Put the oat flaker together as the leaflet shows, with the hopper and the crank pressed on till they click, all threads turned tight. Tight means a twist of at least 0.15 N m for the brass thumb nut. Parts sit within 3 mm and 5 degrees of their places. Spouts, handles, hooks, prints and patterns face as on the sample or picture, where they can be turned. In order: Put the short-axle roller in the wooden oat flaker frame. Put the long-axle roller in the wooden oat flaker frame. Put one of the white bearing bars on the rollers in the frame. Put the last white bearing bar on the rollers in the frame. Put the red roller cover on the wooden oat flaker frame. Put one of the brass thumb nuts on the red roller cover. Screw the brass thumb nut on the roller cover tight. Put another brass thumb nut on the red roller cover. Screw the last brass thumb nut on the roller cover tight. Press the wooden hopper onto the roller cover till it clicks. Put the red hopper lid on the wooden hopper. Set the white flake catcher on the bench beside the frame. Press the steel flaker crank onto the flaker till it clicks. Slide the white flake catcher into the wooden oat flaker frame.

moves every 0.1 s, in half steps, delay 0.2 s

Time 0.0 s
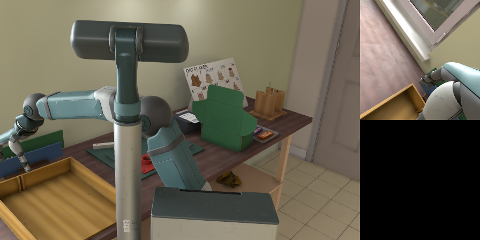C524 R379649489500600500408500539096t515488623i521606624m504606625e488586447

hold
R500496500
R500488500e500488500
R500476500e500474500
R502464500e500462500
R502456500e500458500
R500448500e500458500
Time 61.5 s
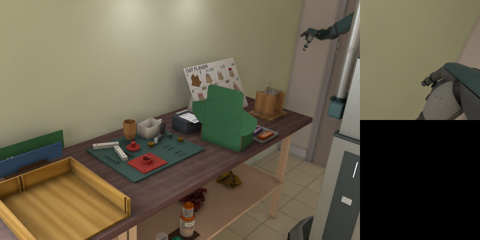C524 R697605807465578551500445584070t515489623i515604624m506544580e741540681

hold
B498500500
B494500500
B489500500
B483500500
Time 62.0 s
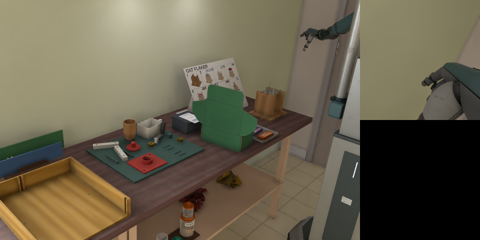C524 R696605807465578551500445584071t515488623i515604624m506544575e741540681

B478500500
B472500500
B467500500
B463500499
B459500499
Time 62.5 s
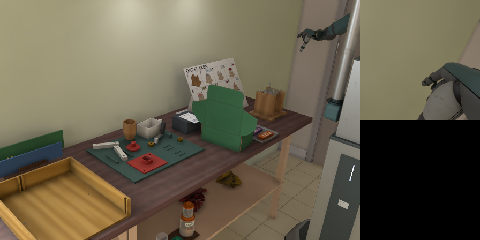C524 R688605798465578551500445584071t515488623i515604624m506544575e734540674

B454500500
B449500500
B445500500
B442500500
B439500500
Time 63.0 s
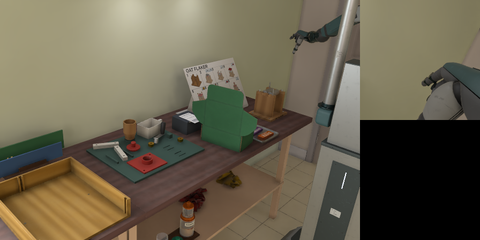C524 R671605780465578551500445584071t515488623i515604624m506544575e718540657

B436500500
B433500500
B431500500
B430500499
B428500499
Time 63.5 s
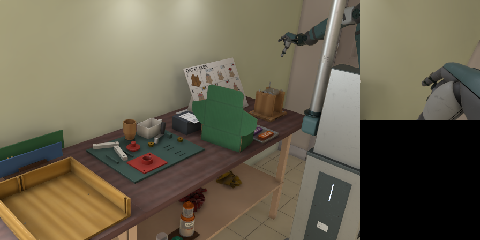C524 R647605755465578551500445584071t515488623i515604624m506544575e694540632

B427500500
B426500500
B426500500
B426500500
B427500500
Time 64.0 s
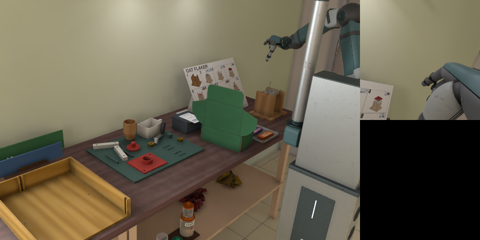C524 R619604726465578551500445584071t515488623i515604624m506544575e667540604

B428500500
B429500500
B430500500
B433500500
B435500499
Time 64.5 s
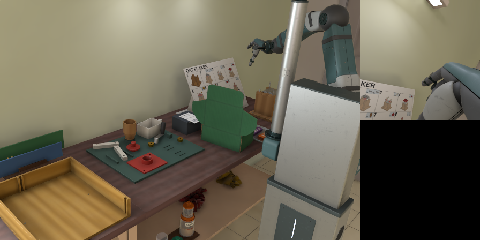C524 R592604698465578551500445584071t515488623i515604624m506544575e639540575

B439500499
B442500500
B445500500
B448500500
B453500500
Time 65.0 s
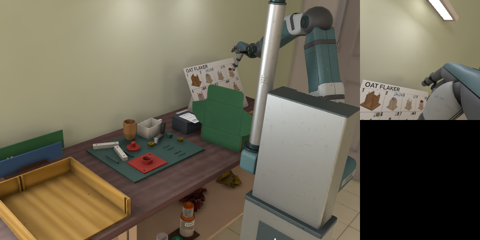C524 R568604673465578552500445584071t515488623i515604624m506544575e615540550

B458500500
B462500500
B467500500
B472500500
B477500500
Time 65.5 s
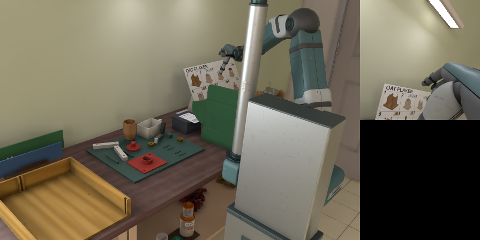C524 R552604656465578552500445584071t515488623i515604624m506544575e598540532

B482500500
B487500500
B493500500
B498500501
B500500507
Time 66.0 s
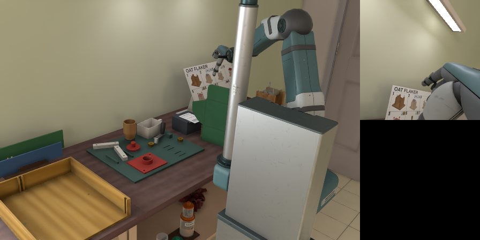C524 R545604649466578552500445584071t515488623i515604624m506544575e589540523

B500500516
B500500526
R498500498 B500500535
B500500543
B500500551
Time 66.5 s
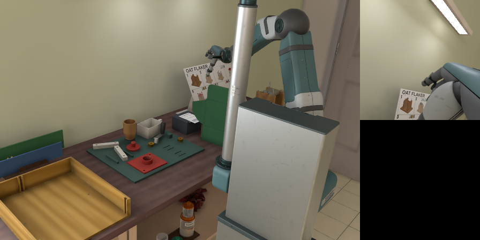C524 R532605645462578549494445583071t515488623i515604624m506544575e586540523

R498498498 B500500558
B500500564
B500500569
R500500500 B500500574
B500500578
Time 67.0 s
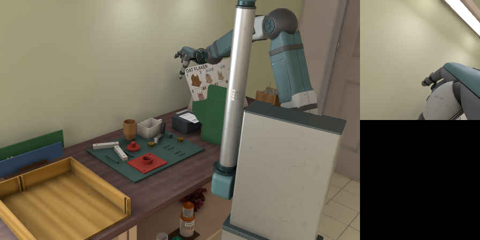C524 R500604631453578540478445581071t515488623i515604624m506544575e578540522

R498500498 B500500579
B500500580
B500500581
B500500580
B500500577
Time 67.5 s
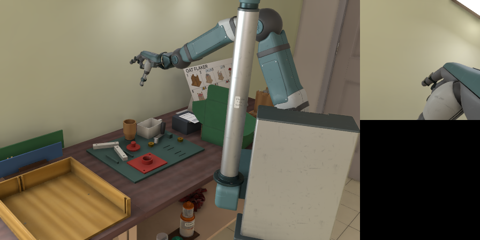C524 R458605597443578524455445570071t515488623i515604624m506544575e565540516

B500500574
B500500570
R502500500 B500500565
B500500558
B500500551
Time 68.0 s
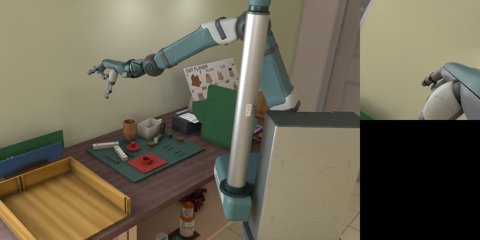C524 R430605556438578508437445555071t515488623i515604624m506544575e555540508

B500500543
R500498502 B500500535
B500500526
B500500517
R502500502 B500500508
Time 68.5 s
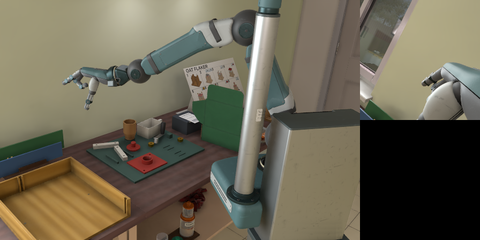C524 R419604528438578497429445543071t515488623i515604624m506544575e550540501

hold
hold
hold
hold
hold
hold
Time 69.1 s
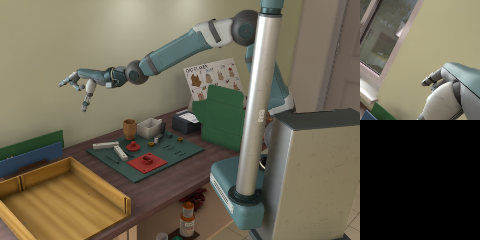C524 R418604525438578496428445542071t515488623i515604624m506544575e549540500

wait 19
R502528536496508497500t500516501i500487501
R505558570489514493500
R504572584487518492500t500514501i500487501
R506570584487518492500t500512500i500489500
R508568582487518492500t500514500i500488500
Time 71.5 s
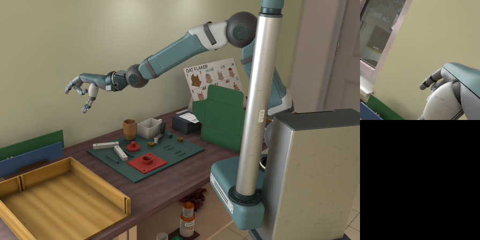C524 R419615536441581496430451552049t516503624i515591625m506544575e545543504

R506568584489518491500t500513500i500490500
R506570586489518491500t500511500i500489500
R508570586487518494500t500501500i500497500m500500499
R508568586487518494500t500508498i501490498m500500497
R508568586487518494500t500502500i500496500m500499500
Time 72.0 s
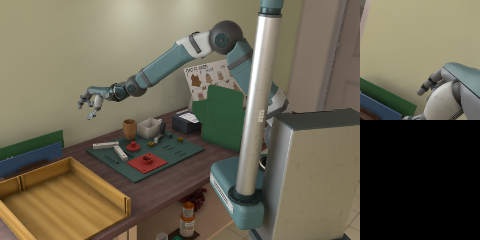C524 R420632556446584495435463566026t516518625i515576626m506544575e537550512

R506570586487518494500t500499500i500499500m500500501
R508570586487518496500t500506499i500493499m499500500
R508568584487518496500t500499500i500499500m500500501
R508568584487516494500t500507499i500492499m500500499
R508568586487516496500t499498501i499504501m500500501
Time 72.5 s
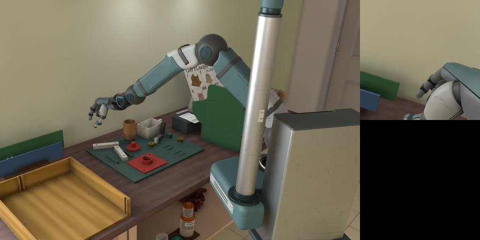C524 R422651578450586493446476580018t516523624i516569625m506543574e529562524

R508570586487518496500t500499501
R508570586487518496500
R508568586487516496500t500499500
R508568584489516495500
R508566582490516497500
